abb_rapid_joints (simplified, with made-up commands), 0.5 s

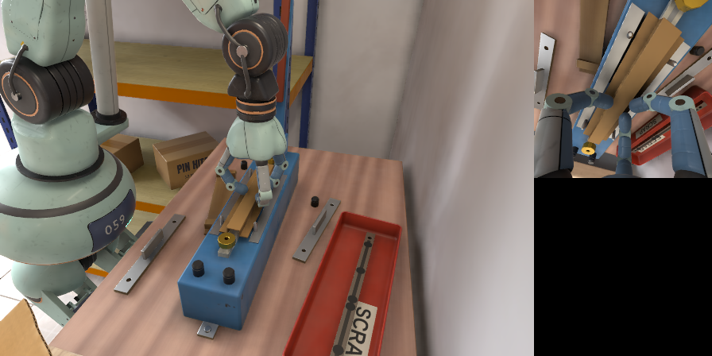R joints 2 10 118 -1 42 -4, 387 -19 90, 0 -2 -100, 100 5 0, 22, tips 0 -23 131, 13 11 130, -13 11 130. Torso joints 208. Base. Camera 570 -490 453, -28 79 -54, 94 33 1
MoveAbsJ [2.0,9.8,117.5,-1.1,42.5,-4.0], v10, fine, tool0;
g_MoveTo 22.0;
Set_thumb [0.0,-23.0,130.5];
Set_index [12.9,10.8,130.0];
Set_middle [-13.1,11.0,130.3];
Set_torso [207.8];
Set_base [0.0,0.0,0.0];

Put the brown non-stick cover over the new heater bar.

MoveAbsJ [1.8,10.4,117.7,-1.8,41.7,-3.3], v20, fine, tool0;
g_MoveTo 6.8;
Set_thumb [0.0,-18.7,129.8];
Set_index [11.6,6.8,128.4];
Set_middle [-11.8,6.7,128.5];
Set_base [0.0,-0.1,0.0];
